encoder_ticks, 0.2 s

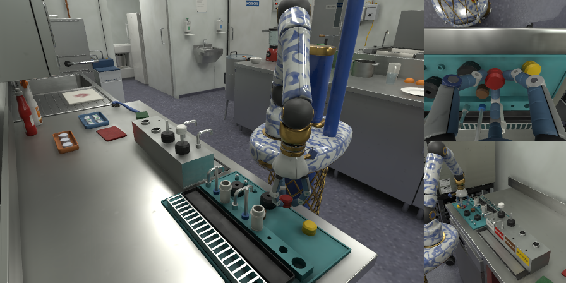R joints -25 27 9 111 -6 42 -11, 423 235 961, 1 1 -100, 65 76 1, 30, tips 0 -25 145, 20 12 145, -18 11 145. Torso joints 585. Base. Camera 993 511 1429, -64 -63 -43, -70 72 -1
1762,2360,2154,3309,1978,2522,1921,30,0,-25,145,20,12,145,-18,11,145,585,0,0,2048

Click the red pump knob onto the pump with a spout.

1822,2296,2157,3332,1995,2565,1853,15,0,-11,139,4,0,136,-2,1,136,585,0,0,2048
